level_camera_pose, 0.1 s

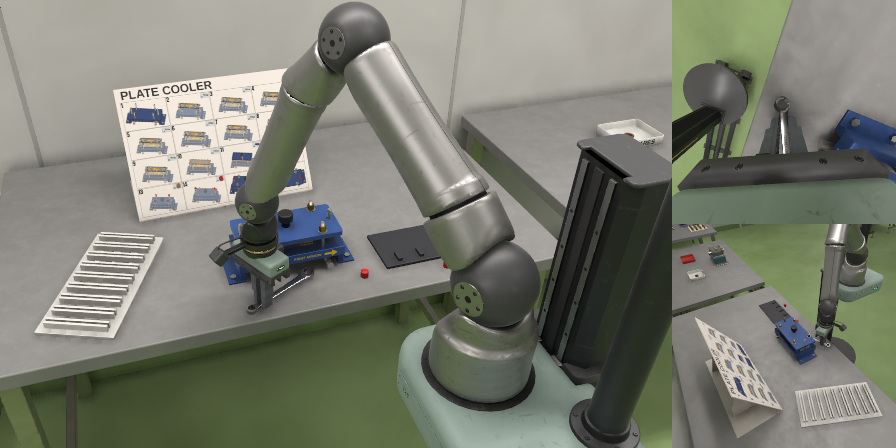R -129 841 952, 0 100 -1, -71 0 70, 12. Camera 856, 1 57 82, 100 -2 0
R468710488500600499429500570012

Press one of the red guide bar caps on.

R468711488501600500429501570026
